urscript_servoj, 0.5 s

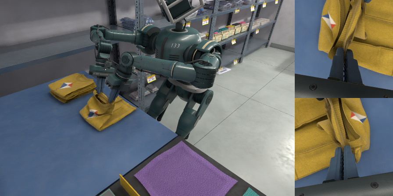R joints 102 33 -92 102 83 -72 -16, 521 -63 907, 39 21 -90, 92 -9 38, 3. L joints 103 29 -93 100 -96 72 -14, 521 39 908, 39 -22 -90, -92 -8 -38, 4. Torso joints 247. Base. Camera 905 697 1416, -56 -61 -56, -73 68 0
servoj([1.7795, 0.5742, -1.6049, 1.7815, 1.4528, -1.2642, -0.2754]) # right
rq_move(248) # right
servoj([1.7947, 0.5080, -1.6231, 1.7480, -1.6825, 1.2487, -0.2459]) # left
rq_move(246) # left
set_torso([0.247])
set_base([0.000, 0.000, 0.0000])

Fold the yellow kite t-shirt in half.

servoj([1.7729, 0.5892, -1.6146, 1.8285, 1.4125, -1.2505, -0.2373]) # right
rq_move(255) # right
servoj([1.7883, 0.5206, -1.6342, 1.7937, -1.7241, 1.2359, -0.1976]) # left
rq_move(255) # left
set_base([0.000, 0.000, 0.0001])
